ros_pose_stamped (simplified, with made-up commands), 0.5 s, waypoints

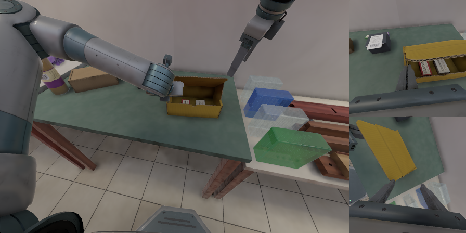R 617 -184 271, 34 3 -94, 77 -58 26, 90. L 614 81 120, 72 0 -69, 1 -100 1, 2. Base. Head 6 46. Camera 135 7 469, 69 7 -72, 10 -100 0
right_pose: {position: {x: 0.6166, y: -0.1838, z: 0.2711}, orientation: {x: 0.874, y: 0.454, z: 0.161, w: 0.067}}
right_gripper: {position: 0.0903}
left_pose: {position: {x: 0.6139, y: 0.0805, z: 0.1197}, orientation: {x: 0.920, y: 0.008, z: 0.393, w: 0.002}}
left_gripper: {position: 0.0020}
base: {forward: 0.0000, left: 0.0000, turn_left: 0.000}
head: {pan: 0.100, tilt: 0.800}

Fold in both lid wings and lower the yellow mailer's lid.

right_pose: {position: {x: 0.6537, y: -0.1074, z: 0.2705}, orientation: {x: 0.703, y: 0.703, z: 0.077, w: 0.073}}
right_gripper: {position: 0.1094}
left_pose: {position: {x: 0.6145, y: 0.0812, z: 0.1189}, orientation: {x: 0.920, y: 0.009, z: 0.392, w: 0.005}}
left_gripper: {position: 0.0000}
head: {pan: 0.099, tilt: 0.800}
